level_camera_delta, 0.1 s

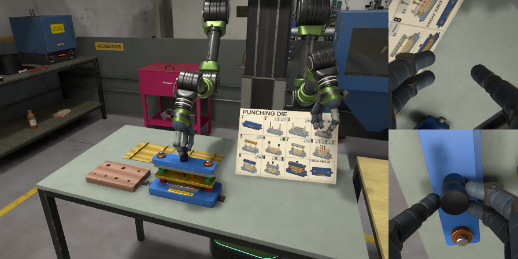R -48 471 910, 1 100 1, 41 -1 91, 24, tips 0 -21 146, 12 20 147, -12 20 147. L 452 418 946, 0 100 0, 25 0 -97, 37, tips 0 27 146, 12 -27 147, -12 -27 147. Base. Camera 1540, -1 40 92, 100 2 0

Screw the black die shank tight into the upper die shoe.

R500500500500500500483t500519492i500486495m500487495 L500500500500500500499t500501500i500500500m500499500 B500500500
